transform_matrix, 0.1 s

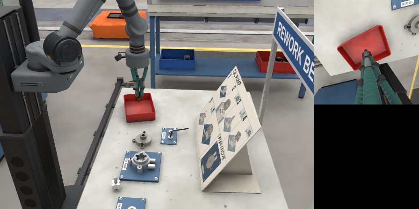R 403 111 99, 0 -1 -100, 50 -87 1, 11. Camera 600 -1120 794, -8 85 -52, 100 9 -1
matrix: 0.866 0.500 -0.005 0.403 0.500 -0.866 -0.014 0.111 -0.011 0.010 -1.000 0.099; gripper: 0.011

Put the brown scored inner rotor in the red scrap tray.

matrix: 0.866 0.500 -0.004 0.402 0.500 -0.866 -0.010 0.110 -0.008 0.007 -1.000 0.099; gripper: 0.000
